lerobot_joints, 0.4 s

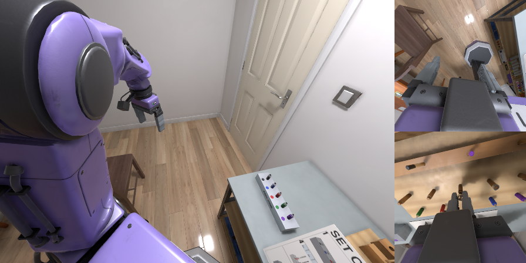R joints 93 99 62 92 -70 -76 62, 352 -601 85, 0 0 -100, -73 -68 0, 13. L joints 170 -14 -38 113 42 -81 -21, 382 411 422, 0 0 -100, 0 -100 0, 94. Torso joints 796. Base. Camera 122 42 758, 63 38 -68, 51 -86 0
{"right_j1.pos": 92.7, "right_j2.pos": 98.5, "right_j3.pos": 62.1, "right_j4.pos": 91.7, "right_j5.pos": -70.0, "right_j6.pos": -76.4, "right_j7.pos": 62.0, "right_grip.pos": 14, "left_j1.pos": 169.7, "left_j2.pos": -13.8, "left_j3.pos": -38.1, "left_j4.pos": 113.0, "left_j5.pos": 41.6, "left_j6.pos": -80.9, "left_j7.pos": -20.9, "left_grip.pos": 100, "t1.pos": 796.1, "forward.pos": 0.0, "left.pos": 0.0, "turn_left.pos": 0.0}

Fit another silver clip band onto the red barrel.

{"right_j1.pos": 97.0, "right_j2.pos": 102.5, "right_j3.pos": 74.1, "right_j4.pos": 100.8, "right_j5.pos": -63.4, "right_j6.pos": -97.7, "right_j7.pos": 75.7, "right_grip.pos": 0, "left_j1.pos": 169.6, "left_j2.pos": -13.7, "left_j3.pos": -38.1, "left_j4.pos": 112.9, "left_j5.pos": 41.6, "left_j6.pos": -80.9, "left_j7.pos": -20.8, "left_grip.pos": 100, "t1.pos": 796.0, "forward.pos": 0.2, "left.pos": 0.0, "turn_left.pos": 0.0}
